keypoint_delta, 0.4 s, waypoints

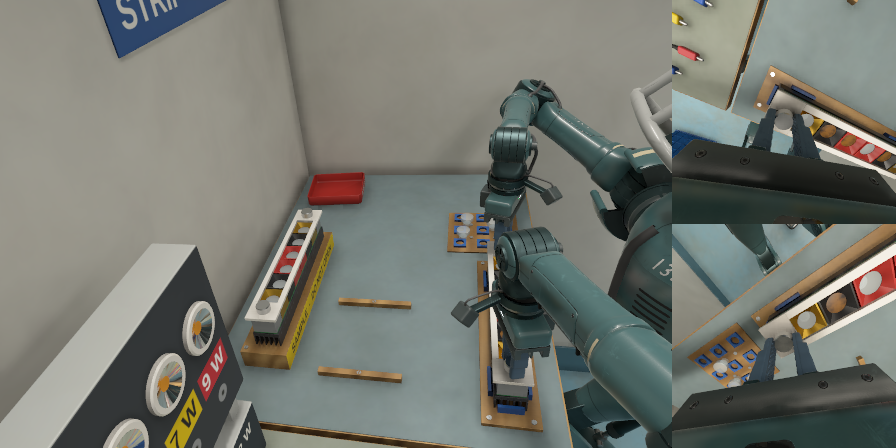R 256 614 794, -1 100 0, -53 0 -85, 24. L 191 616 497, 0 100 1, -3 -1 100, 24. Base. Camera 715, -7 56 83, 99 12 0

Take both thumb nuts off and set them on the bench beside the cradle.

R499498499467500496537500507 L500497502474501474526500521 B500500500
